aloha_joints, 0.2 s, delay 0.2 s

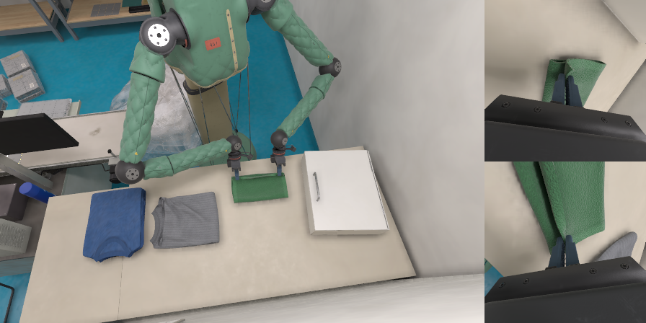R joints 43 46 -99 122 9 -90 28, 505 -182 44, 48 -25 -84, 75 -39 54, 4. L joints 37 38 -82 111 15 -60 145, 615 26 42, 48 -26 -84, 74 -39 54, 4. Torso joints 925. Base. Camera 1005 -439 1313, -40 23 -89, 56 83 -3
[0.648, 0.657, -1.425, 1.936, 0.268, -1.049, 2.531, 0.04, 0.758, 0.794, -1.723, 2.129, 0.150, -1.569, 0.487, 0.04, 0.925, 0.000, 0.000, 0.000]

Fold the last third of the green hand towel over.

[0.639, 0.647, -1.418, 1.922, 0.229, -1.030, 2.538, 0.02, 0.755, 0.793, -1.728, 2.115, 0.109, -1.580, 0.498, 0.04, 0.925, 0.000, 0.000, 0.000]
